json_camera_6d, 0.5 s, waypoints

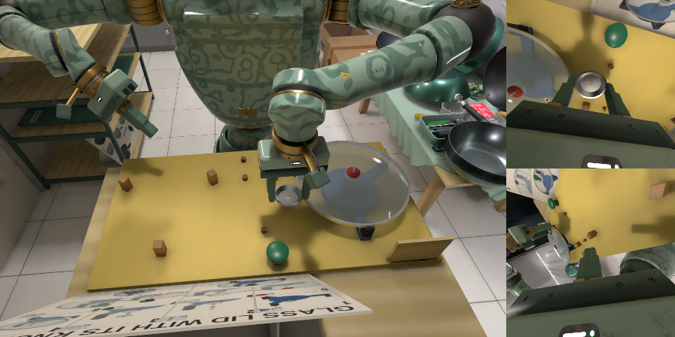R -216 -80 643, 67 65 34, -65 31 70, 0. L 67 47 581, 2 68 73, -100 7 -4, 54. Base. Camera 573, -2 -68 -74
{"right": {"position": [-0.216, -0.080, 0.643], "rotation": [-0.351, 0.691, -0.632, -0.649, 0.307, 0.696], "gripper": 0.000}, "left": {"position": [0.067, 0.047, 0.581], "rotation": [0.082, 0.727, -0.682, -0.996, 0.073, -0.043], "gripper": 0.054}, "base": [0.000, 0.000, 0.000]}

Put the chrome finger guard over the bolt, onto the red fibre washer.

{"right": {"position": [-0.215, -0.080, 0.643], "rotation": [-0.352, 0.691, -0.632, -0.650, 0.306, 0.696], "gripper": 0.000}, "left": {"position": [0.177, -0.010, 0.602], "rotation": [0.082, 0.728, -0.681, -0.996, 0.076, -0.040], "gripper": 0.044}, "base": [0.000, 0.000, 0.000]}
